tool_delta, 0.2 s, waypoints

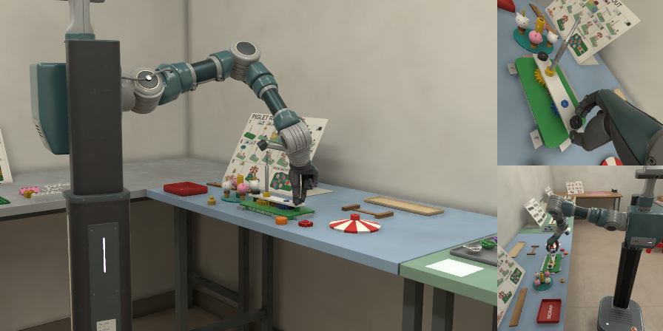R 148 369 1773, 1 100 1, 30 -1 96, 33, tips 15 23 124, 23 71 125, 6 71 125, -10 40 66, -22 39 60. Base. Camera 424, 0 15 99, 100 0 0

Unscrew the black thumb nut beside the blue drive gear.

R502499499500500585499t501499500i500501500m500500500r500500500l500500500 B500500500
